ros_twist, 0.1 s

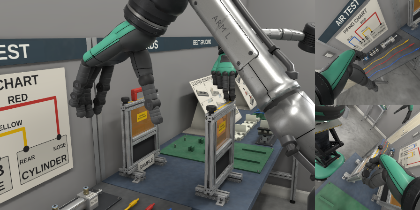R 406 -135 280, -3 -7 -100, -17 98 -6, 19, tips 15 28 124, 24 63 125, 6 61 124, -10 41 57, -22 41 52. L 381 459 359, 0 0 -100, -100 0 0, 96, tips 15 12 123, 21 -106 124, 4 -106 125, -13 -107 122, -28 -104 102. Base. Camera 105 806 465, 51 -83 -21, -85 -52 -2

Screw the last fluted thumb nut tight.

right_twist: {linear: {x: 0.006, y: -0.005, z: -0.003}, angular: {x: -0.07, y: -0.14, z: -1.98}}
right_gripper: {position: 0.005}
right_thumb: {thumb_x: 0.000, thumb_y: 0.000, thumb_z: 0.000}
right_index: {index_x: 0.000, index_y: 0.000, index_z: 0.000}
right_middle: {middle_x: 0.000, middle_y: 0.000, middle_z: 0.000}
right_ring: {ring_x: 0.000, ring_y: 0.000, ring_z: 0.000}
right_little: {little_x: 0.000, little_y: 0.000, little_z: 0.000}
left_twist: {linear: {x: 0.000, y: 0.000, z: 0.000}, angular: {x: 0.00, y: 0.00, z: 0.00}}
left_gripper: {position: 0.096}
left_thumb: {thumb_x: 0.000, thumb_y: 0.000, thumb_z: 0.000}
left_index: {index_x: 0.000, index_y: 0.000, index_z: 0.000}
left_middle: {middle_x: 0.000, middle_y: 0.000, middle_z: 0.000}
left_ring: {ring_x: 0.000, ring_y: 0.000, ring_z: 0.000}
left_little: {little_x: 0.000, little_y: 0.000, little_z: 0.000}
cmd_vel: {linear: {x: 0.000, y: 0.000}, angular: {z: 0.00}}
